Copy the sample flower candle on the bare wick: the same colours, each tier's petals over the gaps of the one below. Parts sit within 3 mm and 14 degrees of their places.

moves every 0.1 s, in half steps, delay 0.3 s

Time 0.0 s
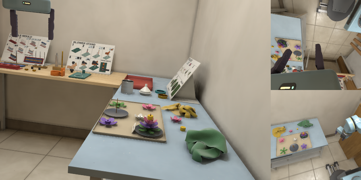C514 R426511400503600498404502471072e347438387

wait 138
B500497493
B500491482
B500484469
B500478457
B501473446
B503469438
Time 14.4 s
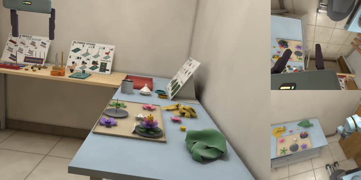C514 R429510397503600498403502475072e351438386

B504466432
B506464428
B509463425
B510464426
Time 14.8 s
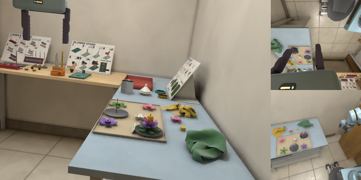C514 R445511379502600498400502491072e367438381

B512466429
B513470434
B513474442
B512479451
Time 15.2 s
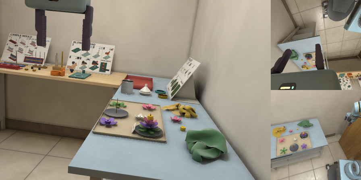C514 R461511355502600498401502514072e386438375

B509484461
B504493473
B501500486
hold
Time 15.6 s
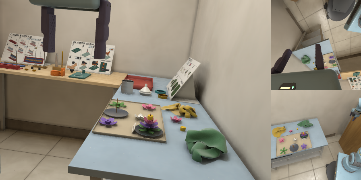C514 R470511338501600497405502531072e398438371

hold
hold
hold
hold
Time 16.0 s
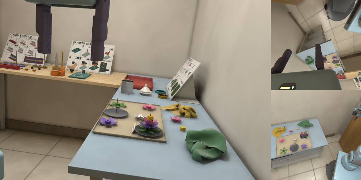C514 R469510334501600497406502534072e398438370

R500510500e500510500
R500526500e500526500
R500540500e501538499
R500546500e501542499
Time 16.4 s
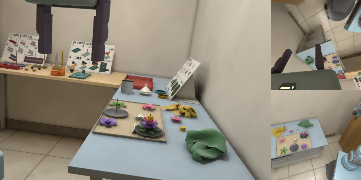C514 R470511334501600497406502534072e398439370

R500544500e500542500
R500532500e499540501
R500516500e499524501
hold
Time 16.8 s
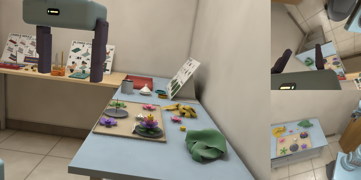C514 R469520334501600497406502534072e398447370

hold
hold
hold
R500504517499494501462
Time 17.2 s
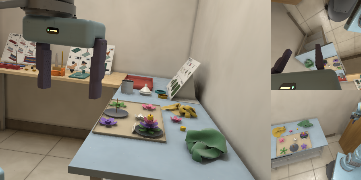C514 R470523334501600497406502534072e398450371

R502510538496488501500
R503516561493482502500
R504522576492478503500
R505524590490474502500
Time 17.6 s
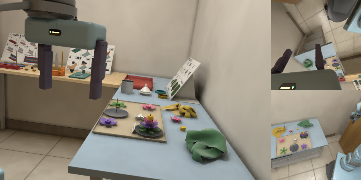C514 R470524338501600496405502530062e397450372

R505526599490470502500
R503526603489470500500
R506526600489470500500
R505526602489470500500
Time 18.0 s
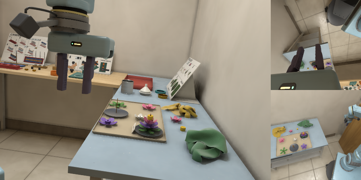C514 R471529357501599489401502511034e395450376

R506528600489470500500
R508528602490470499500
R506526603490468499500
R506526603490468496500
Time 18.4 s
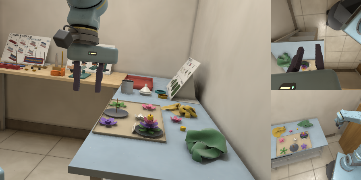C514 R472535380504598480401501487034e398450379

R508528602490470496500
R508528602490470496500
R509526603490470496500
R509526603491470495500e566522527
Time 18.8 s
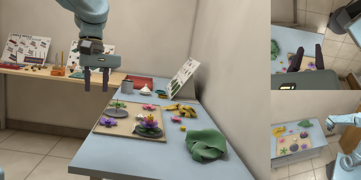C514 R474541403511596474407501464034e407452381

R508528602491470495500
R509526603490468493500
R509526606491468492500
R509528606491470492500
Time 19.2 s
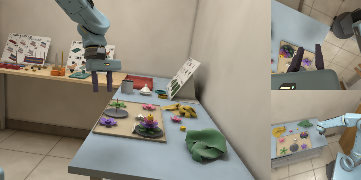C514 R476547425521593471417501444034e421456388

R509528603493470493500
R508526605494470492500
R509526603493468490500
R510526604493468490500
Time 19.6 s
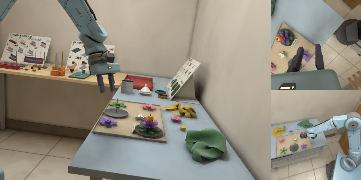C514 R479553449533590471433500426034e432464401

R510528604496470490500e524546570
R510526604496470490500e520548569
R510526607496468490500e513550570
R510526607497468489500e504552571
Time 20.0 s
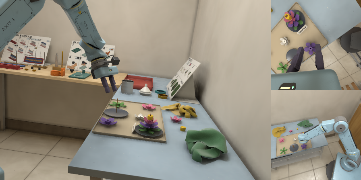C514 R481559472546585475452500412034e438473417

R510526604498470487500e501552568
R510526604498470487500
R510526607497468489500
R512526606500468489500
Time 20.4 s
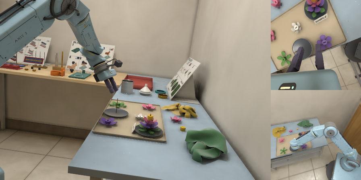C514 R483565496557581485474500403034e439485433

R510526607500468489500
R512530606500470489500
R510536602501474490500
R510542590503480491500e495584551
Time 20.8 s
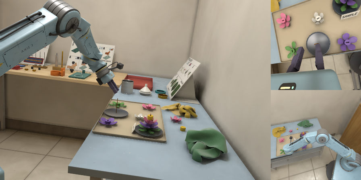C514 R485571519566575498497500400034e438498448

R508548575501486493500
R508544552501492496500
R503532534501494499500
R505514515
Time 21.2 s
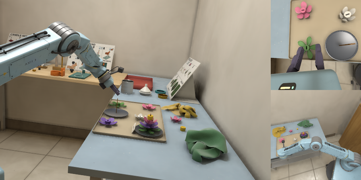C514 R487580539570571508512500401034e435517460

hold
hold
hold
R504514499
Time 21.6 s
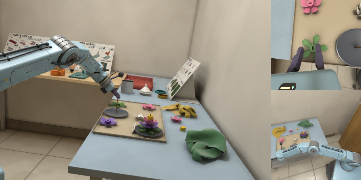C514 R488585544570571511515500401034e434523463

R506526500
R506532500
R503532500
R500528500
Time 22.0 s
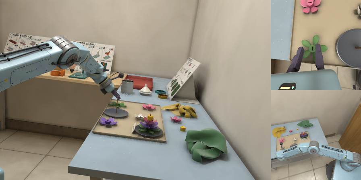C514 R488588544570571511515500401034e434525464

R500520500
R500508500
hold
hold
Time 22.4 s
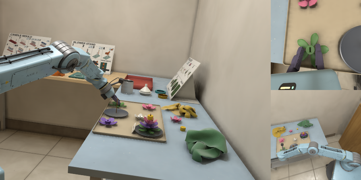C514 R489593544570571511515500401034e435529464

R500500500500500500486
hold
hold
hold
hold
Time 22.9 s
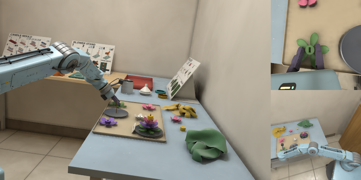C514 R489593544570571511515500401028e435529464

hold
R500502500500500500493
R500502500500500500504
hold
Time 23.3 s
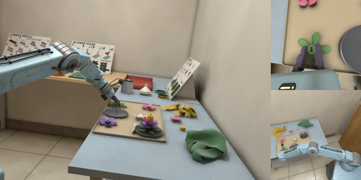C514 R489593544570571511515500401024e435529464

hold
hold
hold
hold
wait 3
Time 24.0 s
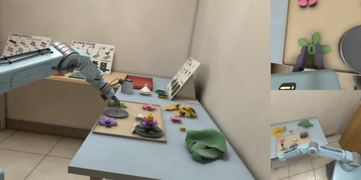C514 R489594544570571511515500401024e435529464

hold
hold
hold
hold
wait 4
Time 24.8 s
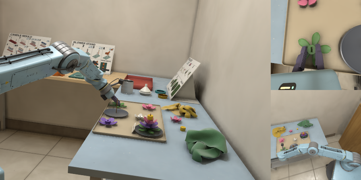C514 R489594544570571511515500401024e435529464

hold
hold
hold
hold
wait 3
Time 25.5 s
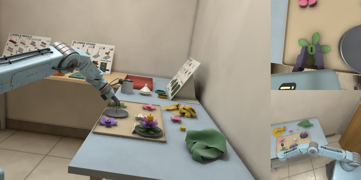C514 R489594544570571511515500401024e435529465

hold
hold
hold
hold
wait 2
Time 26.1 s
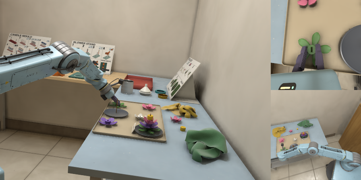C514 R489594544570571511515500401024e435529464

hold
hold
hold
hold
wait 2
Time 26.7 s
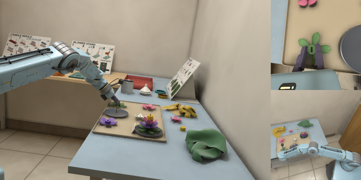C514 R489594544570571511515500401024e435529465

hold
hold
hold
hold
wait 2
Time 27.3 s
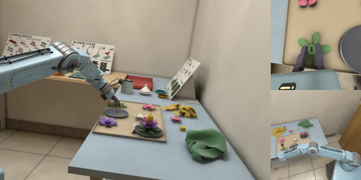C514 R489594544570571511515500401024e435529464

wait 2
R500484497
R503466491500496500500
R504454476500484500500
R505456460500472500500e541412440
